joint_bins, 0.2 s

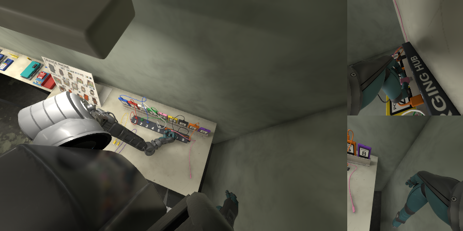R joints -54 12 4 142 5 -52 9, 251 -266 257, -1 0 -100, 100 0 -1, 96, tips 15 -12 123, 21 106 124, 4 106 125, -13 107 122. L joints -9 28 -68 70 -99 -66 62, 297 196 64, 80 54 -28, -58 82 -6, 4, tips 17 -33 106, 19 -59 109, 6 -45 63, -10 -43 56. Torso joints 695. Base. Camera 191 42 970, 19 25 -95, 80 -59 0

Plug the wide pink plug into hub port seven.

128 128 128 128 128 128 128 255 128 128 128 128 128 128 128 128 128 128 128 128 128 128 128 129 128 128 127 0 128 131 130 128 125 130 128 128 128 128 128 128 128 128 128 128
